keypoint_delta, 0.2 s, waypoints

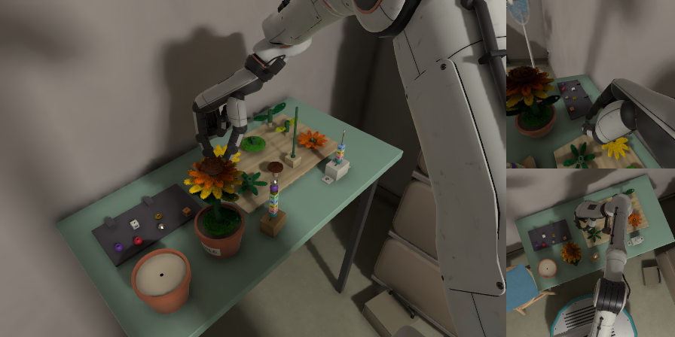R -82 486 585, -4 94 -34, -100 -1 8, 0, tips 22 51 176, 23 81 179, 9 64 92, -14 59 81, -31 59 74. Base. Camera 1368, -1 67 74, 100 2 0

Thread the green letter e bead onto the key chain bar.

R599450517477500503487500509t501509497i501490497m500500499r500502498l500500499 B500499500
